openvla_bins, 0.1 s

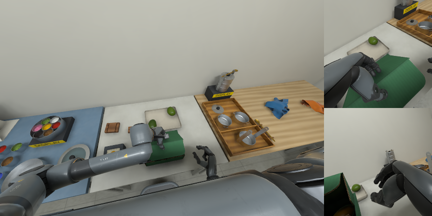R 200 246 615, -52 -29 80, 61 -78 11, 22, tips 17 28 123, 25 67 124, 6 66 124, -13 40 67. L 6 185 583, 33 78 53, -5 57 -82, 47, tips 17 -15 124, 26 -78 125, 6 -78 124, -13 -40 67. Base. Camera 771, 0 -63 -78

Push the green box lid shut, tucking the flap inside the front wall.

131 125 127 132 135 115 60 128 128 128 128 128 128 128 128 128 128 128 128 129 132 129 141 126 130 123 128 128 128 128 128 128 128 128 128 128 128 128 128 128 128
